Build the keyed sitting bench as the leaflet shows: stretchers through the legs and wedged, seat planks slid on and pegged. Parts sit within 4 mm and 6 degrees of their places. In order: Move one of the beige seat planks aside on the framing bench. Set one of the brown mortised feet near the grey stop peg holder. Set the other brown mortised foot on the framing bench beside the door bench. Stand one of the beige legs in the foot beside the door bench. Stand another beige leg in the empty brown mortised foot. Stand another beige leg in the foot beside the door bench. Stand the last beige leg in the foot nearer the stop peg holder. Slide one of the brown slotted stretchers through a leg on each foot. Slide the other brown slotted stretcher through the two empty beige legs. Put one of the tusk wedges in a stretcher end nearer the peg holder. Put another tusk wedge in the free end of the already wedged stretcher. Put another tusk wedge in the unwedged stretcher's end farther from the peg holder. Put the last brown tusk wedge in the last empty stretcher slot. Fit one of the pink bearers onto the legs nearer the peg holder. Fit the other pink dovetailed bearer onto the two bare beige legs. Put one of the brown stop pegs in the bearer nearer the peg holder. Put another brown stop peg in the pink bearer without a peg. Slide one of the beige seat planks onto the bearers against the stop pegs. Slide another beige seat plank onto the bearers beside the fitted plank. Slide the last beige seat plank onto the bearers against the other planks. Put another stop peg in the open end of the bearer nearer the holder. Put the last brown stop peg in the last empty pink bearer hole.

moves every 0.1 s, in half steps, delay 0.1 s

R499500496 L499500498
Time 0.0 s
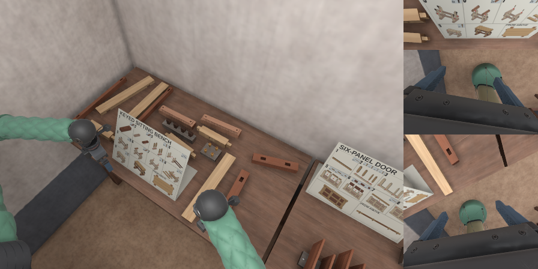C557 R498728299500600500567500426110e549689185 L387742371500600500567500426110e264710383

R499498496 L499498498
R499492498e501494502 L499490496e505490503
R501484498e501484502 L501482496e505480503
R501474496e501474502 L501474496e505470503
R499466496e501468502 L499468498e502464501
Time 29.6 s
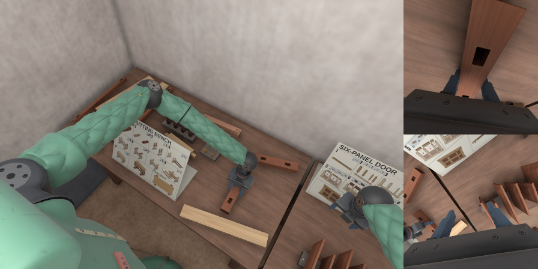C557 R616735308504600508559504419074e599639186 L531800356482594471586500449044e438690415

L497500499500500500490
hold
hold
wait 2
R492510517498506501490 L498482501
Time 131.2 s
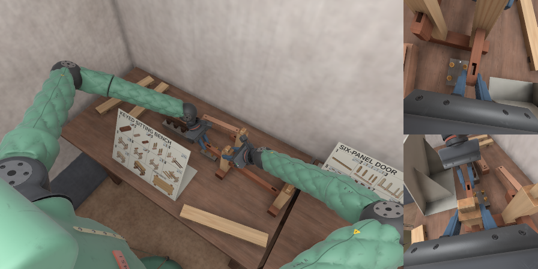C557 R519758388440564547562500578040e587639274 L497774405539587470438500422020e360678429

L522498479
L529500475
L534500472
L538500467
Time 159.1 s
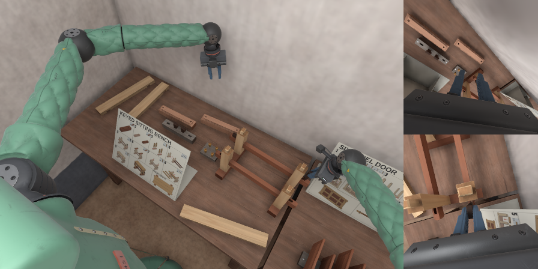C557 R606752358475594521562499578012e601650232 L508715464513599490599487495029e379648435

hold
hold
hold
R499500498
R497502499
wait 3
R497504499499500498500
R496508500
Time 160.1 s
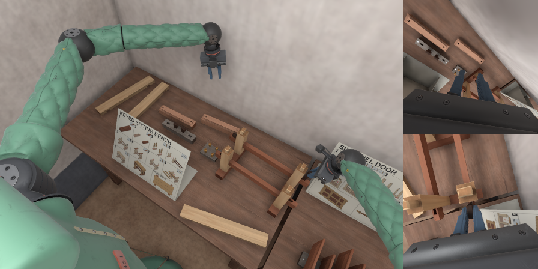C557 R606753358475594521562499578012e601650232 L508715464513599490599487495029e379648435

R494512501
R496512500
R497514499
R497518499
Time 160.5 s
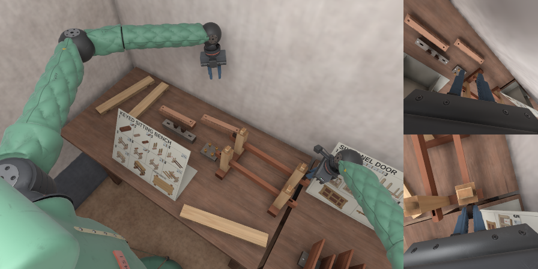C557 R605755359475595520562499578012e601651233 L508715464513599490599487495029e379648435

R497526499
R497532499
R497536499e495518522
R497534499
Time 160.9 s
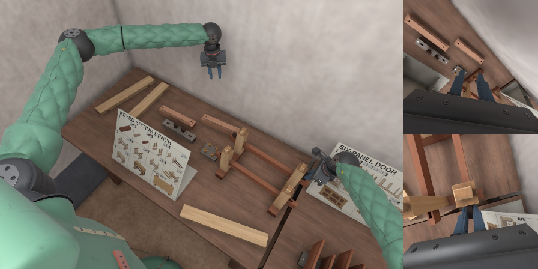C557 R605761359475595520562499578012e600654235 L508715464513599490599487495029e379648435

R499528498
R498522497
R499516498
R499510498
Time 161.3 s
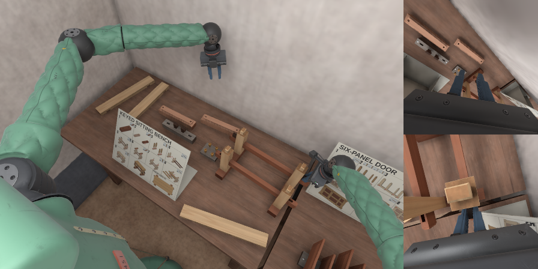C557 R605766359475595521562499578012e600656237 L508715464512599490599487495029e379648435

R499506498
R499506498
hold
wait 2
R499506498500498500517
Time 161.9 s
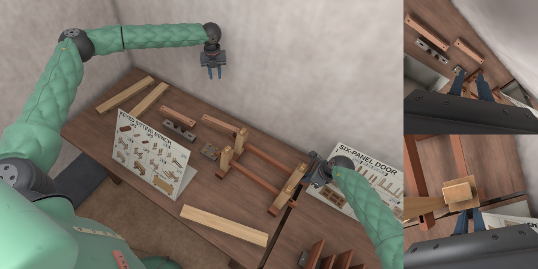C557 R605767359475595520562499578012e600657237 L508715464513599490599487495029e380648435

hold
hold
hold
R498498497
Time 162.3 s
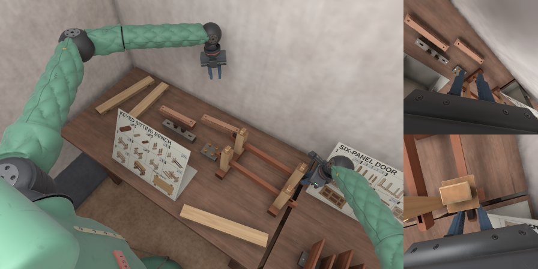C557 R605768359475595520561500579029e599657237 L508715464512599490599487495029e379648435

hold
hold
hold
R502480496
R503454493500500500504
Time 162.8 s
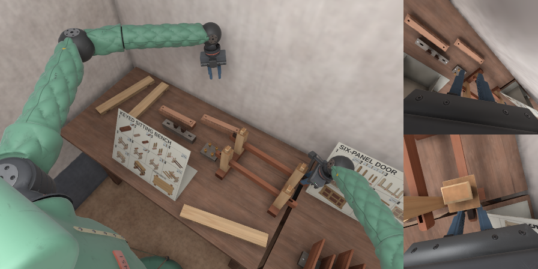C557 R605768359475595520561500579029e599657237 L508715464513599490599487495029e379648435

R505422492
R503400493
R497388499501500502500
R484390508502500503500
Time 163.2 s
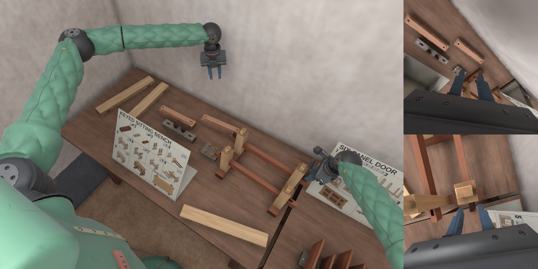C557 R606750358475595520562499579033e601647231 L508715464513599490599487495029e379648435

R455416523502498503500
R426444539502498503500e493470535
R404472553502498503500
R402490554502500503500
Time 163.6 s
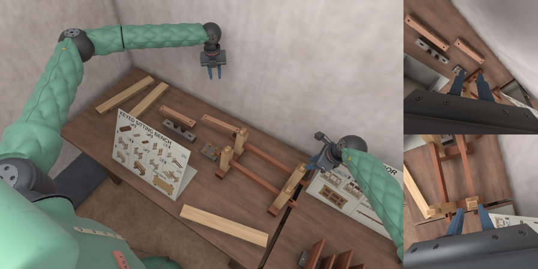C557 R595734365473594522561499579033e600639235 L508715464512599490599487495029e379648435

R397500555502498503500
R399502554502498503500
R397500555502498503500
R397500555502500503500
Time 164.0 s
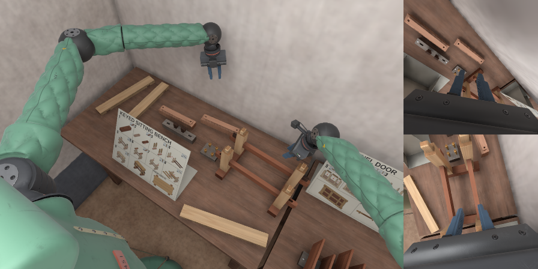C557 R574734377471593522560500580033e597639248 L508715464512599490599487495029e379648435

R397498557504500502500
R402498554504498502500e475500573
R402498554502498503500
R397500555502498503500
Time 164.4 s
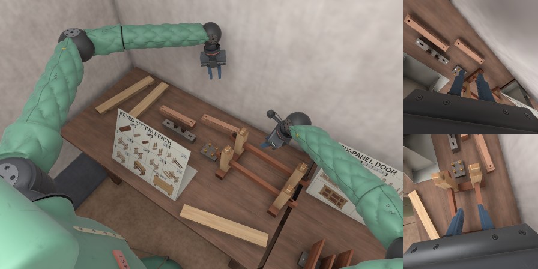C557 R553734389469592524559499580033e592638262 L508715464513599490599487495029e379648435

R397500555502500503500
R401500553502500503500
R401500553504498502500
R401506553504498502500
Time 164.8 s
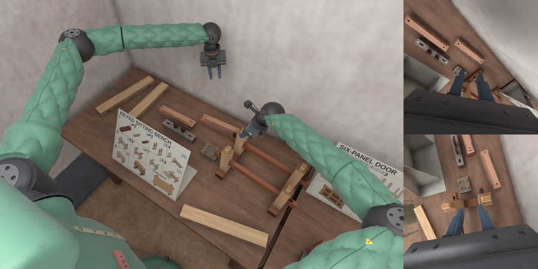C557 R534734400467591524559500581033e587639274 L507715464513599490599487495029e379648435

R404514553502500503500
R404524553503500505500
R404536550
R409546547504498502500
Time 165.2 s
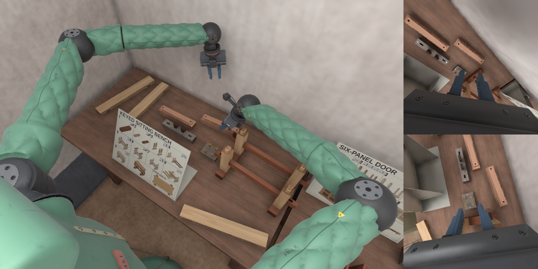C557 R511738414464590526558500581033e576644293 L507715464513599490599487495029e379648435

R414558547504498502500
R421568543
R423574539502500503500
R426574537
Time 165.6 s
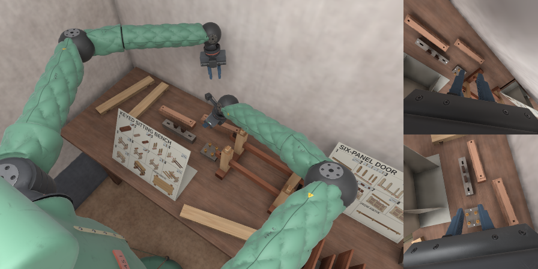C557 R493751425462589526558500582033e564654307 L508715464513599490599487495029e380648435

R427576538504500502500
R427572538504498502500
R432570535
R437564532503500501500
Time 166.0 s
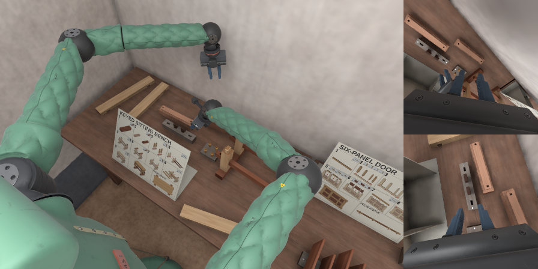C557 R478766433460588527557500582033e551667317 L507715464513599490599487495029e379648435

R454550524503500501500
R467534516
R481518507
R489508502
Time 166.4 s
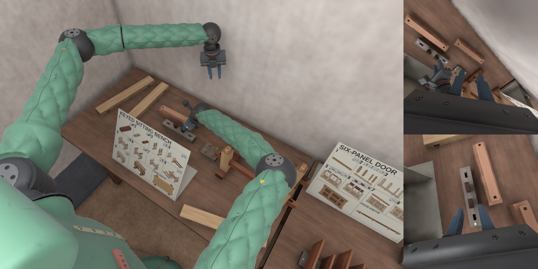C557 R468776439460587528556500583033e542674322 L508715464513599490599487495029e380648435

R496504500501500502500
R497502499
hold
hold
